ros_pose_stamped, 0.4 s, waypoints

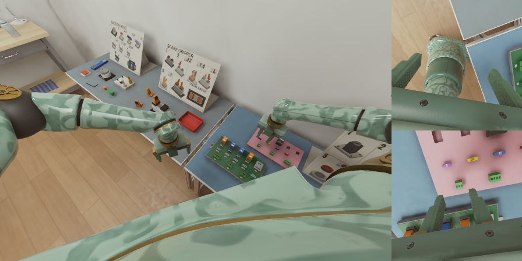R 336 -456 93, 0 0 -100, -83 -56 0, 40. L 348 -8 157, 0 0 -100, 0 -100 0, 110. Base. Camera 86 -21 700, 54 -17 -83, -30 -96 0
right_pose: {position: {x: 0.3356, y: -0.4563, z: 0.0929}, orientation: {x: 0.882, y: -0.472, z: -0.002, w: 0.001}}
right_gripper: {position: 0.0398}
left_pose: {position: {x: 0.3477, y: -0.0079, z: 0.1566}, orientation: {x: -1.000, y: -0.001, z: 0.001, w: 0.000}}
left_gripper: {position: 0.1100}
base: {forward: 0.0000, left: 0.0000, turn_left: 0.000}

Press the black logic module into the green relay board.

right_pose: {position: {x: 0.3159, y: -0.5752, z: 0.0583}, orientation: {x: 0.879, y: -0.476, z: 0.003, w: 0.003}}
left_pose: {position: {x: 0.3476, y: -0.0080, z: 0.1566}, orientation: {x: -1.000, y: -0.001, z: 0.000, w: 0.000}}
